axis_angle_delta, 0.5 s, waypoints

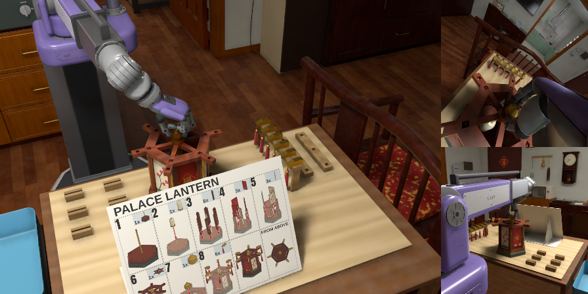R 711 177 1036, 0 0 -100, 21 98 0, 24, tips 15 28 122, 23 66 123, 6 67 123, -9 31 77, -18 32 69. Base. Camera 1679 -76 1803, -72 28 -64, 37 93 -1

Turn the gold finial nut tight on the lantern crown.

position: 0.0 0.2 0.1; rotation: -0.01 0.00 -1.00 53.2; gripper: 0.8; thumb: 0.1 1.3 -0.4; index: -0.1 -0.6 -0.1; middle: 0.0 -0.6 -0.2; ring: 0.0 -0.2 -0.7; little: 0.2 -0.2 -0.8
base: 0.0 0.0 0.0
